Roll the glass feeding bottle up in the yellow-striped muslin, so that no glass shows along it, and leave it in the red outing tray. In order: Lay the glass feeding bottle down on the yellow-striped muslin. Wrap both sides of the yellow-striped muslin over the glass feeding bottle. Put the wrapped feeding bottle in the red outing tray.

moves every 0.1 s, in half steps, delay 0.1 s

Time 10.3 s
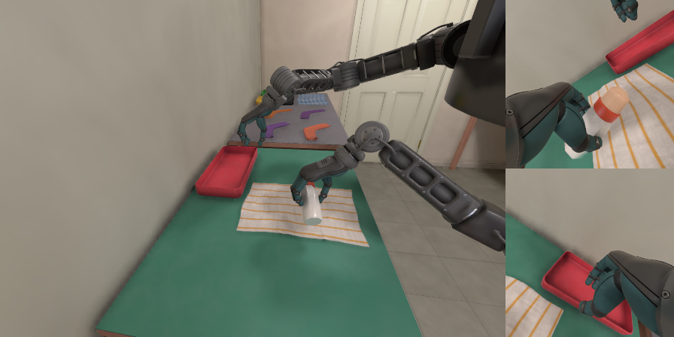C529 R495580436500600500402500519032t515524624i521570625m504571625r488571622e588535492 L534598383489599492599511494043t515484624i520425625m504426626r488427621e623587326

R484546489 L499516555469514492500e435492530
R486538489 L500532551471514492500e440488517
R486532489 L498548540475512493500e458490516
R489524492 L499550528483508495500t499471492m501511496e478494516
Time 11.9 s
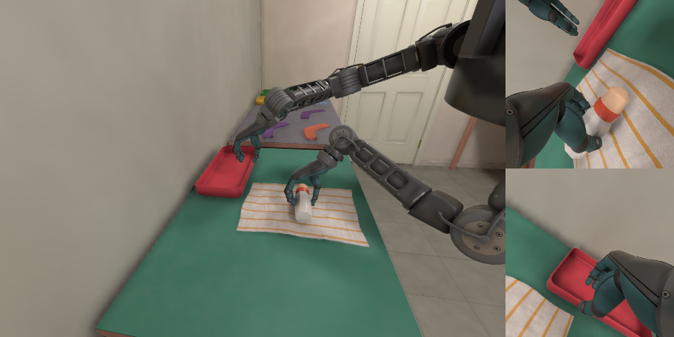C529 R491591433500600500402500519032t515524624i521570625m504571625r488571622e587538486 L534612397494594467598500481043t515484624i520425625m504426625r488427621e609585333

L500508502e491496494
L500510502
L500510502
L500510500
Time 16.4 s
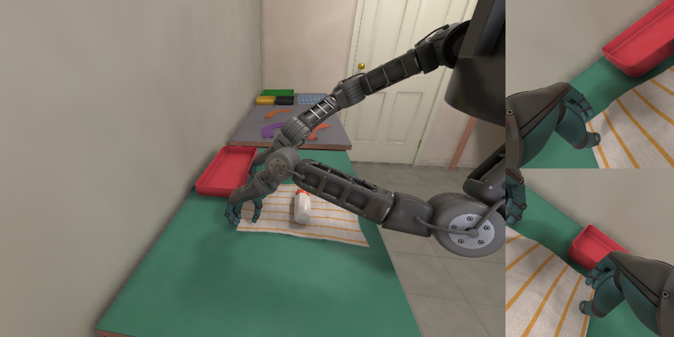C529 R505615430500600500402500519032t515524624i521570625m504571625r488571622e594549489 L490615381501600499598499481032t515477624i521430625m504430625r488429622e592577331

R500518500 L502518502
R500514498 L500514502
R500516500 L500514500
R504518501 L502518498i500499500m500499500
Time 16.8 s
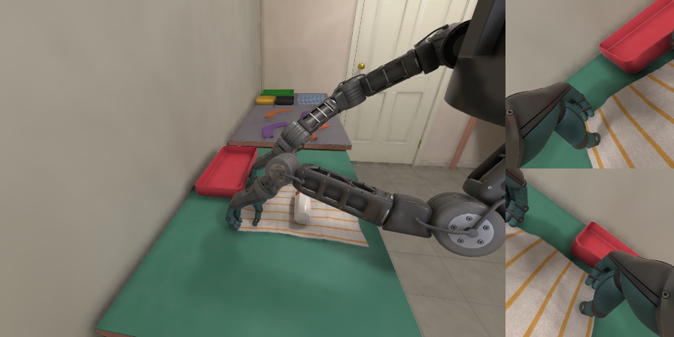C529 R504618430500600500402500519033t514522624i521570625m504571625r488571622e594550488 L490618382500600499598499481032t515478624i521431625m504430625r488429622e592577332

R506520503 L504520499t500498500
R506522503t503503500i500501500 L507522497i500498501
L507522497t501496500i499497501m500498501
Rt504503500 Lt501495500
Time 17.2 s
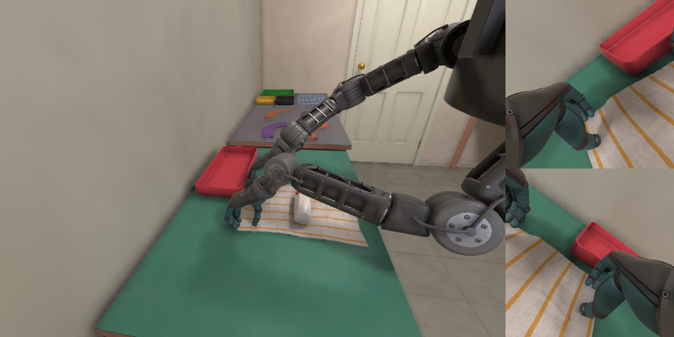C529 R504618430500600500402500519034t513520624i521569625m504570625r488571622e594550488 L489618382501600500598499481033t514480624i521432625m504431625r488429622e592577332

Rt503506499i500499500r500495500 Li500496501
Rt503510499i500497500m500499500 Lt501494500
Rt503514498i500495499m500498500 Lt501493500i500495501
Rt503516497i500494498m500497499 Lt501491499i500503500m500504500r500505500
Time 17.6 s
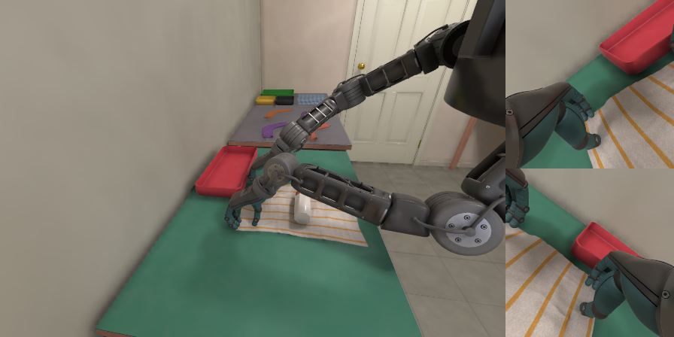C529 R504618430500600500402500519030t514523624i521568625m504569624r488566622e594550488 L489618382501600500598499480033t514480625i521432625m504430625r488429622e592577332

R512522500t503519495i500491498m500495499r500498500 L511524496i500504500
R514520501i500493499 L515522497i500505500m500505500r500505500
R518520500t501509497i500494499m500497500r500498500 L519522498t500493500i500505500m500505500r500505500
R523520498t500505499i500494499m500497500r500497500 L519524498i500505500m500505500r500505500
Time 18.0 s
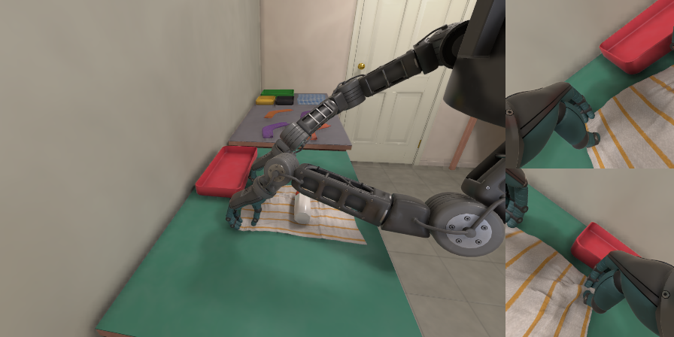C529 R504618430499600500402499519004t517543619i521559623m504564623r488564622e594550488 L490618382500600500598500481025t515476624i521435625m504435625r488435622e592577332

R523522498m500497501r500497500 L519524498t501495500i500505500m500505500r500505500
R521524498t500504500i500495500m500497501r500497500 L521524498t501494500i500505500m500505500r500505500
R523526496t500504499i500494499r500497500 L523526498t501494500i500505500m500505500r500505500
R527526495t500506498i500493498m500497500r500497500 L523526498t501494500i500505500m500505500r500505500
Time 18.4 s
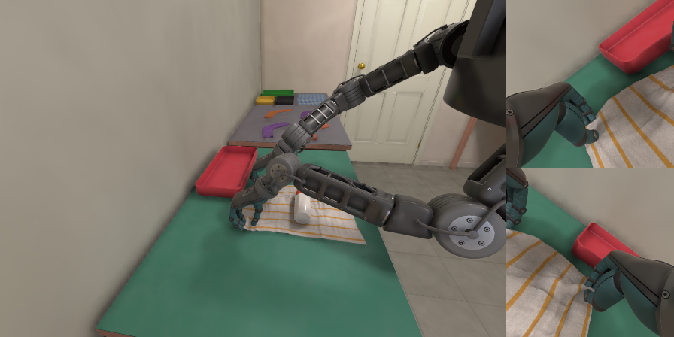C529 R504618429498600500402498519000t517544620i521558623m504560623r488561622e595551488 L491618382500600500598500481014t513471625i521441625m504442625r488441622e594578331

R528528493i500492498r500497500 L523526496t502494500i500505500m500505500r500505500
R527528495m500497500 L523526496t502494500i500505500m500505500r500505500
R525528495t500506498r500498500 L521526498t502494500i500506500m500505500r500505500
R525528495t500507498i499491498m500497500 L521528498t502494500i500506499m500505500r500505500
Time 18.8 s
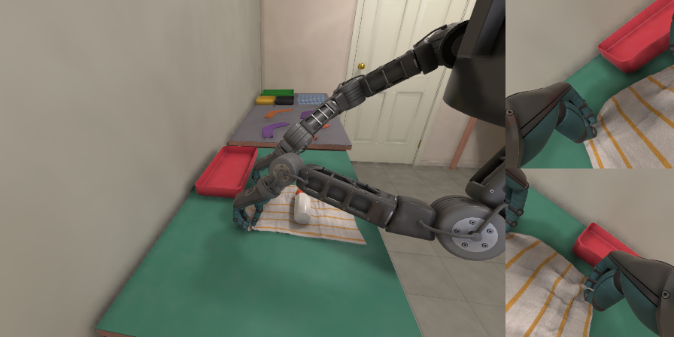C529 R506618429497600500402497519000t517544620i521558623m504558623r488557622e595551489 L492618382500600500598500481003t513465625i521447626m504448625r488448622e595578331

Lt502493500i500505499m500505500r500505500
Rt500508497i499490497r500499500 Lt503496499i500502499m500501499
Rt501509497m500497499r500498500 L517528497t504487496i500506498m500504498
Ri500489497 Lt505479492i499510496m500507497
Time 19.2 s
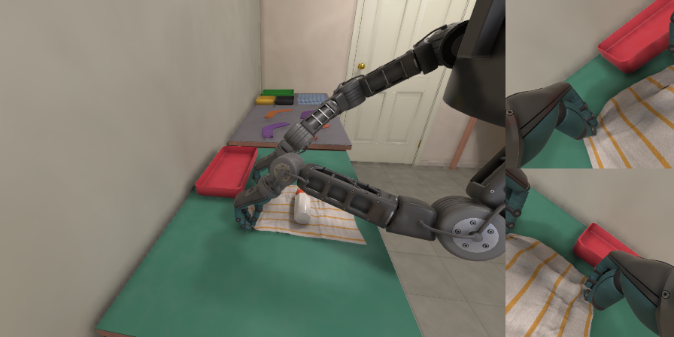C529 R506618428497600500402497519000t516545620i520558624m504557624r488556622e595551489 L493618382500600500598500480000t512463625i521452625m504450626r487453622e595578331

Lt505475490i499512494m501508496
Rt501509496m500497499r500499500 L515526497i499510496
Rt500510496r500499500
hold
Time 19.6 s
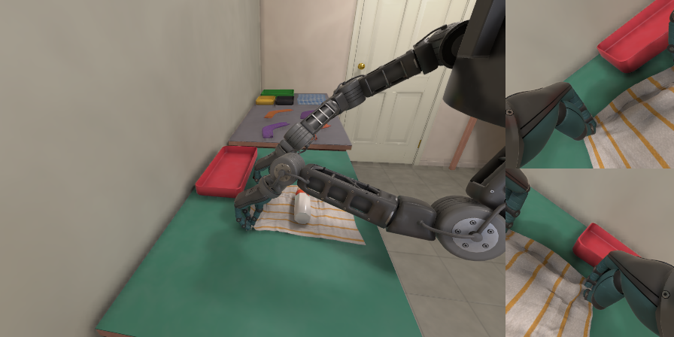C529 R506618429497600500402497519000t517545621i521558625m504555623r488554622e595551489 L493618382500600500598500480000t512461624i517454624m505451625r488453622e595579331

R523528498i499488496r500499500 L515524495
R525516497m501498500e497494504 L520512494
R529502496e492480511 L522498494
R527484497t501510495i500487496r500499500e491476515 L524482494
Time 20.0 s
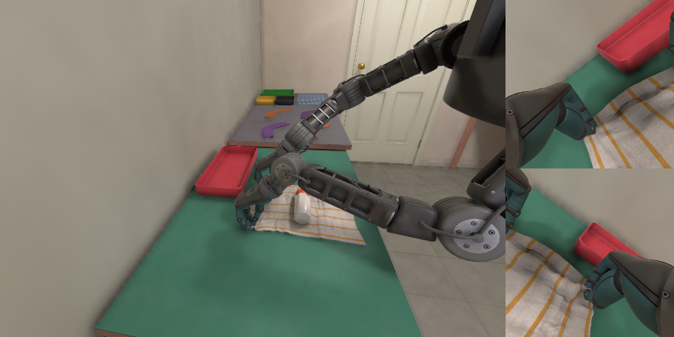C529 R508618428498600500402498519000t516545621i520558625m504554623r488553622e595550489 L494618382500600499598499481000t512461624i518454624m505451625r488453622e596579330

R516468499t501511495m500497499 L515466497
R504464499 L507464497
R504472499t501512495r500499500 L504472499
R504486499i499488495 L506488499
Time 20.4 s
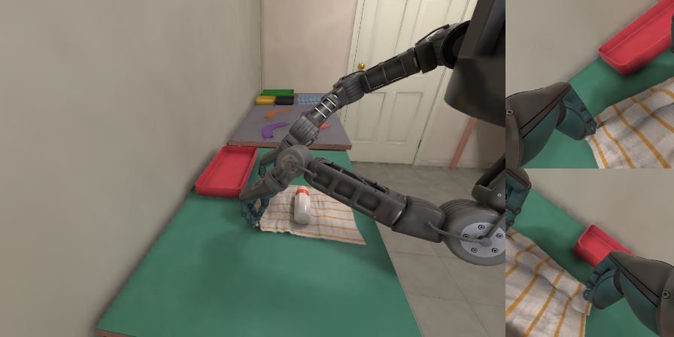C529 R511611428500600500402500519000t517544621i521557625m504553623r488552622e594546493 L497611381501600499598499481000t512461624i518454624m505451625r488453622e597579329

hold
Rt501513495
hold
Ri499487495m500498499
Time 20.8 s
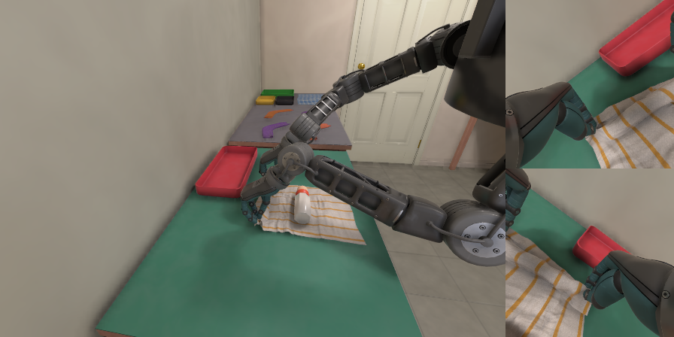C529 R511611428500600500402500519000t517545622i521557625m504553623r488551622e594546493 L498611381501600499598499481000t512461624i518454624m505451625r488453622e597579329

hold
R506494499m500497499r500499500 L507494497
R519480498501500504500 L524478494501500504500
R536464495502500509500 L543462490502500509500
R551454492502500511500 L558452487502500511500
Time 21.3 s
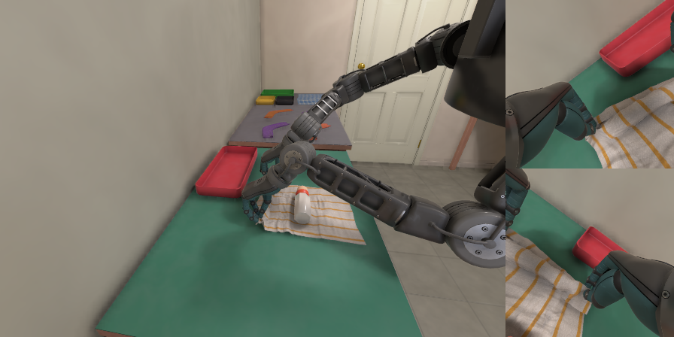C529 R514608427498600501402498519000t516545622i521557625m504553623r488551622e595545496 L501607381499600500598501481000t512461624i518454624m505451625r488453622e600580326

R557452489502500511500 L566448485502500513500
R562458488504500513500e509486528 L570454485504500513500
R570470485503500515500e501472525 L576466484503500515500
R576482484503500515500e494462519 L583480482503500515500
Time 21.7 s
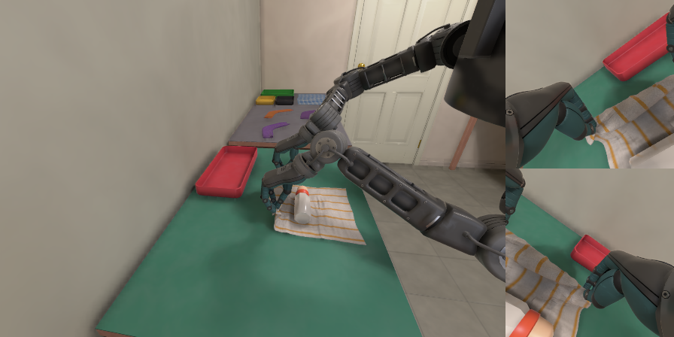C529 R526598425488599502403488519000t516545622i521557625m504553623r488550622e596541502 L514597378489599502597511481000t512461624i518454624m505451625r488453622e613583318

R576494484503500515500e480446508 L585494482503500517500
R575506482503500515500e460420488 L583508484503500517500
R568518485503500515500e446406463 L576518486503500517500
R559530489503502515500e443410438 L568528487503500515500
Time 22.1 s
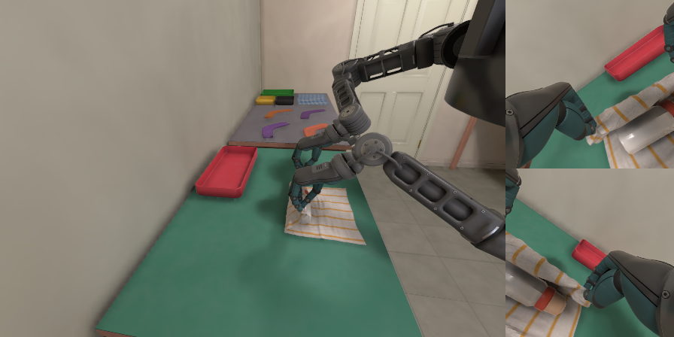C529 R540597422478597504404477518000t516545622i521557625m504553623r488550622e592531503 L530596374478597504596522481000t512461624i518454624m505451625r488453622e628584311

R551540492503502515500e448430421 L560540487501500515500
R538544493504500513500e458452412 L549548489501500515500
R525546497504500511500e469472419 L536552493502500511500
R508544500503500507500e481492433 L519552498502500509500
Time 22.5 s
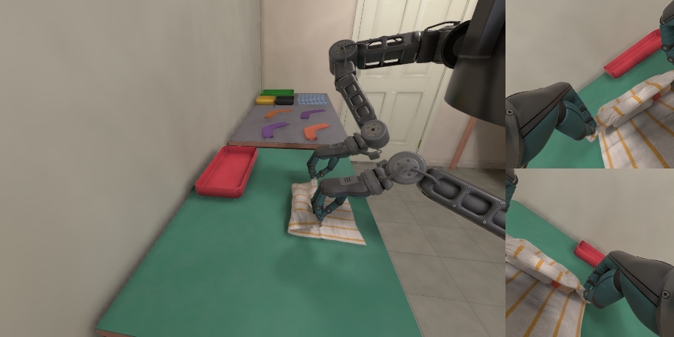C529 R550604420467594506408466518000t516545622i521557625m504553623r488550622e582516488 L542603372467594506592533482000t512461624i518454624m505451625r488453622e648580305

R500540500501500504500e489504453 L504546499503500507500
R496536501502502502500e493508464 L498540500501500504500
R496526499e495506473 L498528500
R498512500500500502500 L498516500500500502500
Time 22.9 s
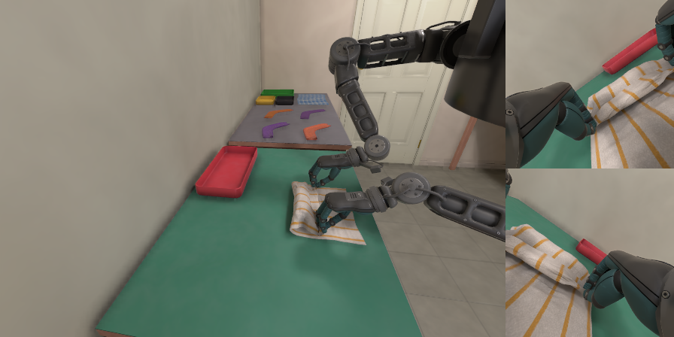C529 R551613421462592508409462518000t516545622i521557625m504553623r488550622e579515477 L544613371462592507591538482000t511461624i518454624m505451625r488453622e655579306

hold
R500500502500500500500
hold
hold
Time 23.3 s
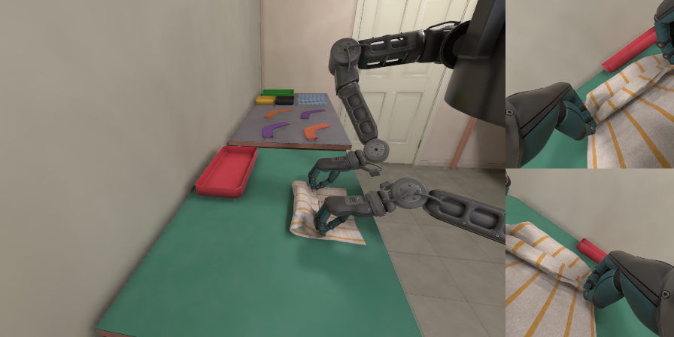C529 R551614421462592507410461518000t516545622i521557625m504553623r488550622e578516475 L544615371462592507590539482000t511461624i518454624m505451625r488453622e656580306

hold
Lt506477491
Rt500508497i500490497m500499500r500502500 Lt505483494i502507497m500504498r500497500
Rt499498500i500497499m500504501r500507500 Lt504495498i503496500m499496499r500492500
Rt499490502i500502500m500507502r500508500 Lt503505500i501490501m499490500r500488500
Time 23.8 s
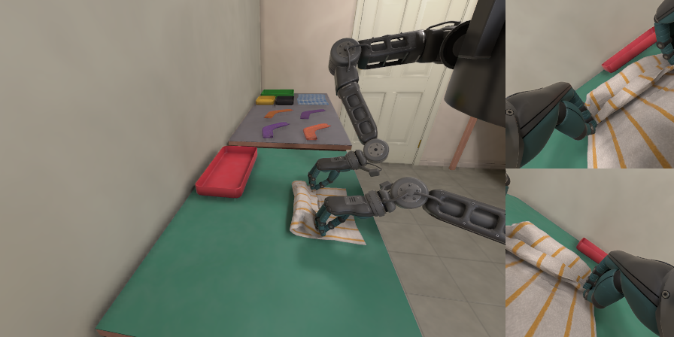C529 R551614420462592508410461518000t516544622i521557626m504553624r488553622e578516475 L544615371462592507590539482000t512460624i520453624m504449625r488450622e656580307

Rt499489503i500504500m500507502r500508500 Lt503508501i501487502m500490500r500492500
Rt499491502m500504501 Li500490501r500493500
Rt500497501 Lt501503500
Lr500498500
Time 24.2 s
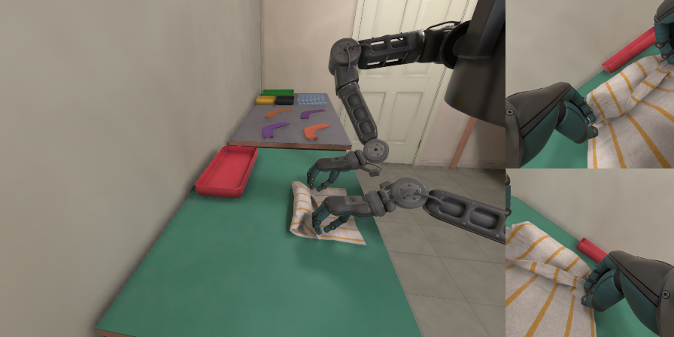C529 R551614421462592508410461518012t515533625i521560625m504560626r488561622e578516475 L544615371462592507590539482011t515467625i521441625m504440625r488440622e656580307

R500498498t500497500i500503500m500504500r500504500 L502498500t500504500i500496500m500496500r500496500
R507482497t500490500i500510500m500510500r500510500 L506480499t500510500i500490500m500490500r500490500
R515462497500500498500 L515462497500502498500
R527456495498500491500e503472527 L525456495498504489500
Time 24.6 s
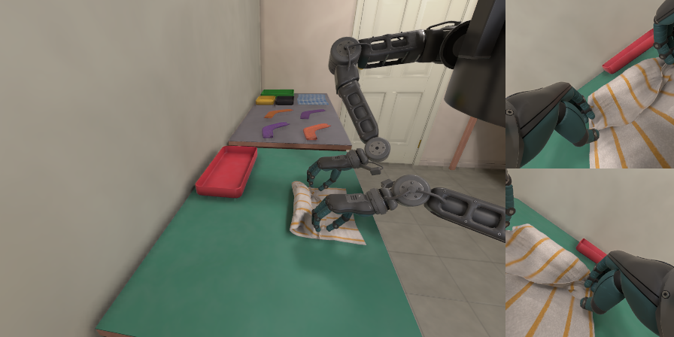C529 R552611420462592507409462518028t515525625i521569626m504568626r488569622e578513476 L546611371462592507590539482028t515474624i521431625m504431625r487431622e656579305

R538460493496500481500e509484547 L534460492496506481500
R544474494495500473500e513496549 L536472493493508474500
R544486494494500470500e513502545 L536486493492510470500
R542494492494500468500e512504541 L536494493492512468500
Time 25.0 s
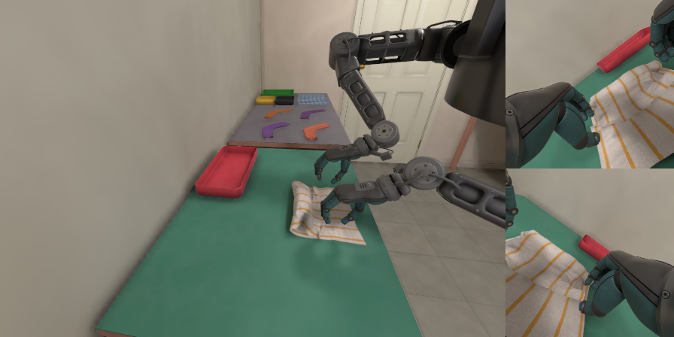C529 R561605419479598504404478519032t515523625i521571626m504570626r488571622e580512485 L554605369479598505595522475032t515476624i521430625m504429625r487429622e652576298

R544494492494500468500 L536494493492512468500
R546496493492500468500e512502531 L536494493492512468500
R544500492494500470500e511506529 L534498494492512470500
R534524494498500481500e504522509 L527522495496508481500
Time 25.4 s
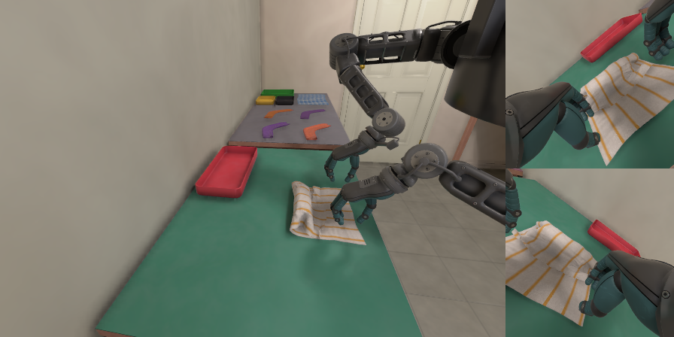C529 R571604417499600500402499520032t515523625i521571626m504570626r488571622e582512491 L561604368499600501595501467032t515476624i521430625m504429625r487429622e646575294

R523548496499500496500e500538490 L521548496499506496500
R515552497501500504500 L515552497499504504500
R506538499502500509500 L507540497501500506500
R498520502 L498522500
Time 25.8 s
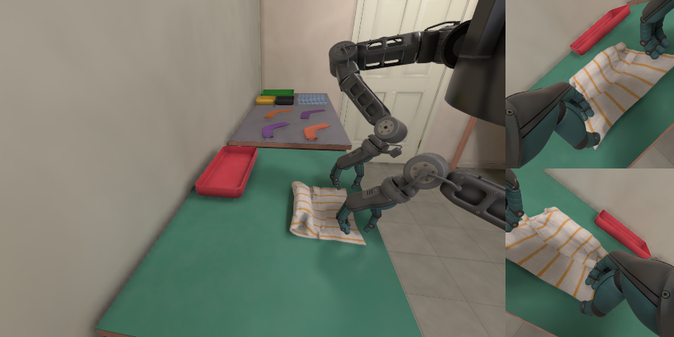C529 R575613416501600500402501520032t515523625i521571626m504570626r488571622e582519489 L566613367502600499593498464032t515476624i521430625m504429625r487429622e649573292

L498508500502500502500
R500502500
hold
R498500500
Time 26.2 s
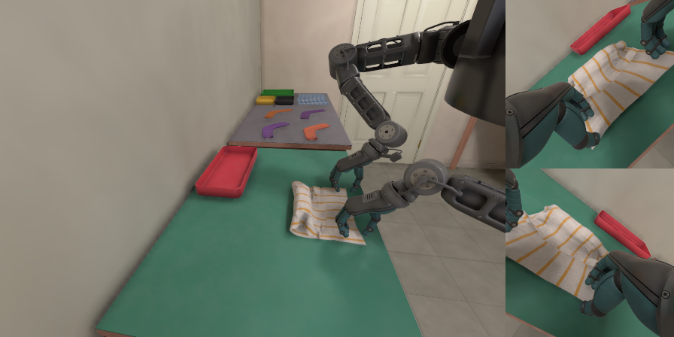C529 R575614416500600500402500520032t515523625i521571626m504570626r488571622e582520488 L565614367501600500593499464032t515476624i521430625m504429625r487429622e650572292

R489500506 L491502502
R479500512 L485504505
R479506512 L485506505
R486510507 L491510502
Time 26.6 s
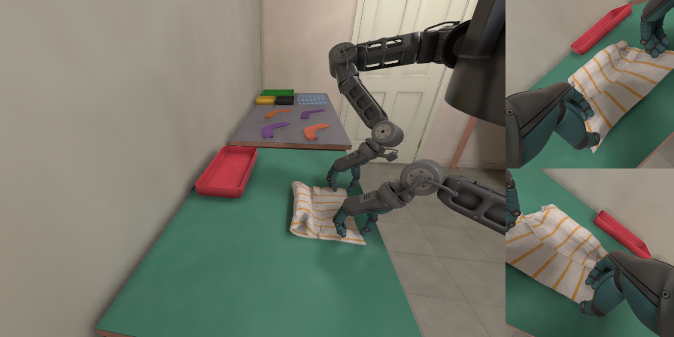C529 R572615418500600500402500520032t515523625i521571626m504570626r488571622e583519490 L563615368501600500593499464032t515476624i521430625m504429625r487429622e648574293

R496510499
hold
R500500500
L500500502
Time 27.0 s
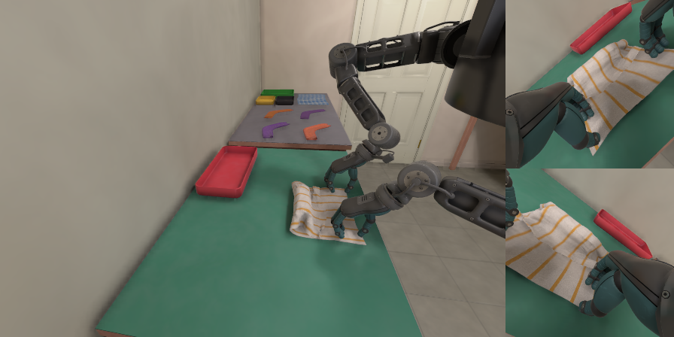C529 R571616418500600500402500520032t515523625i521571626m504570626r488571622e583520490 L563616368501600500593499464032t515476624i521430625m504429625r487429622e648574293

hold
R500506500 L500506500
R500512500 L500512498
R500514500 L500514500
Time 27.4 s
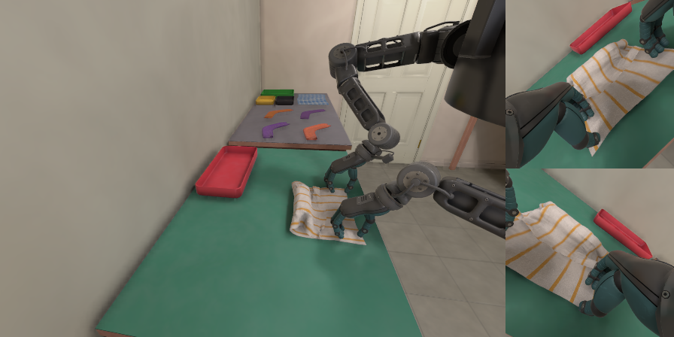C529 R571617418500600500402500520032t515523625i521571626m504570626r488571622e583520490 L563617368501600500593499464032t515476624i521430625m504429625r487429622e648574293

R500514500 L502514500
R502516500 L502516500
R504518501m500501500 L502518498i501499500
R504516501m500502500 Lm499499500
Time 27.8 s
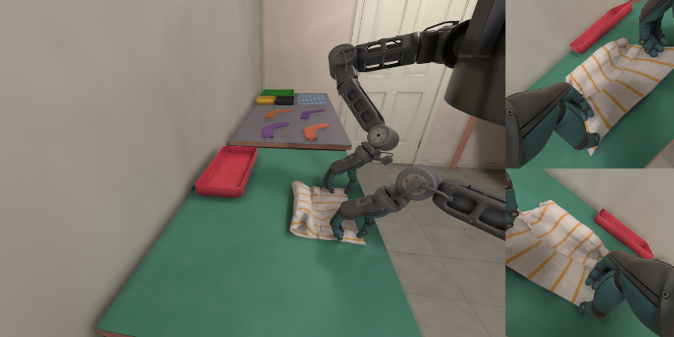C529 R571618418500600500402500520032t514522625i521570625m504569625r488571622e583521489 L562618368501600500593500464032t515478624i521431625m504431625r487429622e648574294

Rt502502499 L504520499i501497501
Lt500500501r500502500
Rt502503500 Lt500495499i500500501m500501500r500506500
Rt502502500m500502501r500498500 Lt501491499i500503500m500502500
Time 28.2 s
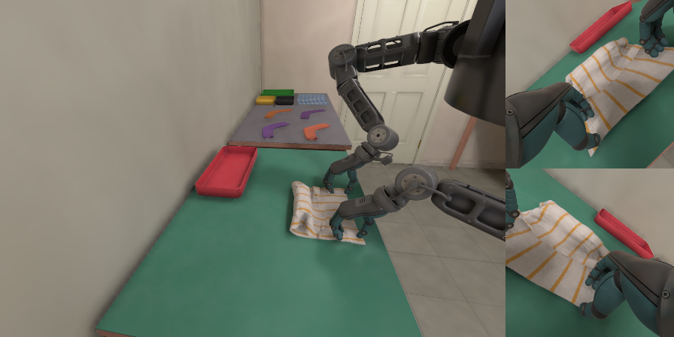C529 R570618418500600500402500520033t514521624i521569625m504570625r488571622e583521489 L562618368501600500593499464032t515478624i521432625m504430625r487430622e648574294

Rt502506500i500499500m500500501r500495500 Lt501490499
Rt502510499i500496500m500498500r500495500 Lt501491499m500502500
R504514503t503517496i500492498m500497499 L506518499t501486497i500507498m501504499r500502500
R500514502t503522494i500489497m500495498r500498500 L502518500t502481495i500510498m501506499
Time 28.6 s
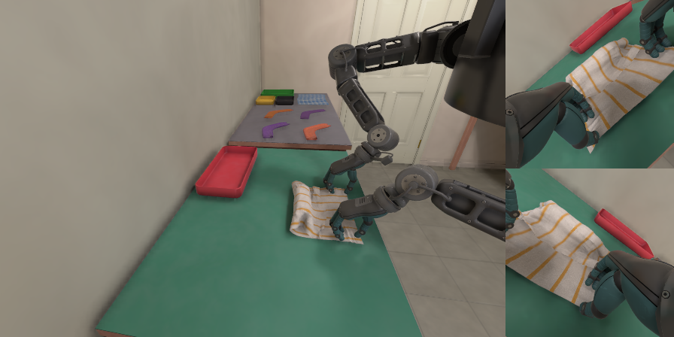C529 R570618418500600500402500520029t514524624i521568625m504569625r488566622e583521489 L562618368500600501593500464023t515472623i521434625m504433625r487435622e648574294

R500514502t502516495i500490497m500495499r500498500 L502518500t502485496i500509498r500502500
R502512500t501508498i500493499m500497500r500497500 L504516501t501491497i500506499m500504500r500503500
R502514500t500504500m500498501r500497500 L504516501t500495498i500504499m500503500r500504500
R500514498t500503500i500497500m500498501r500497500 L502518500i499504500
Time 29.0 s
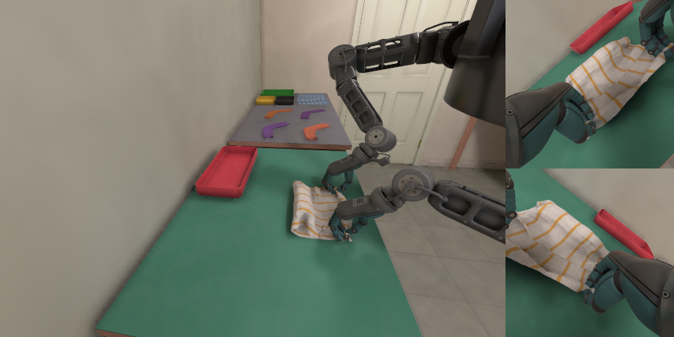C529 R568618418499600500402499520001t516543619i521557622m504561622r488563622e583521489 L560619369500600500593500464000t516457620i521444622m505441622r487439622e647575295

R500516498t501505499i500496500m500498501r500497500 L502520502t501494499i499504500m500502501r500502500
R498516500t501506498r500497500 L502520502t501492498r500502500
R496516499t501507498i500496500m500499501r500497500 L500520502t502490497i500504500m500501501r500502500
R496516499t502509498i500496500m500499501 L498520502m500501500r500503500
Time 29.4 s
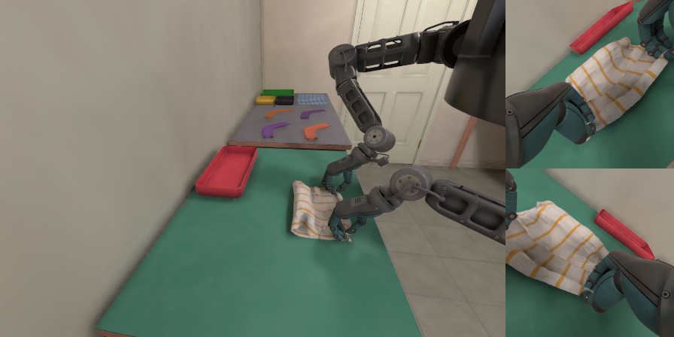C529 R568618418500600500402500520000t515541620i521555622m504558622r488559622e583521489 L559619369500600500593500464000t515459621i520446622m505444622r488442622e646575295

R496516501t502509497m500499501r500498500 L498520502t502489496i500504499m500501500
Rt502511496i500496499m500498500r500498500 Lt502488496i500504499m500501500r500502500
R497514504i500495499m500498500r500498500 L500518500
R499514504500500500500 Li500505499m500501500r500501500
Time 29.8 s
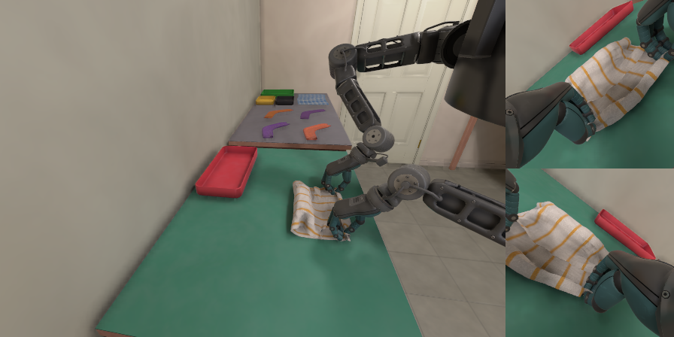C529 R567618418500600500402500519000t514541621i521554623m504557623r488556622e583520489 L559619370501600500593500464000t515459621i521447623m505445623r488445622e645576296

R500514502m500498500r500499500 Lt502487496r500501500
Rt503513496m500498500r500499500 L502516498m500501500
Ri499495498r500499500 Lm500501500r500501500
Rm500497500r500499500 Lt502486495i500506498m500502500r500501500
Ri500494498r500499500 Lr500501500
Rt503513495 Lr500501500
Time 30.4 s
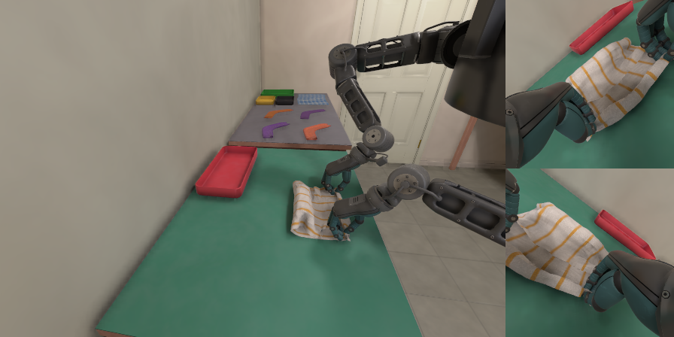C529 R567618418499600500402500519000t514541622i520554623m504556623r488555622e583520489 L558618370500600500593500464000t516459622i521447623m505447623r488447622e645576296

Rt503514495i500493498r500499500 Li499507498r500501500
R499504504 L500506500t502485495m500502500
R495490505 L496492501
R491474504t503515494i499492497m501496499r500499500 L491476502i499508497r500501500
R487460502i499491497 L487462504t502484494i499510497m500503499r500502500
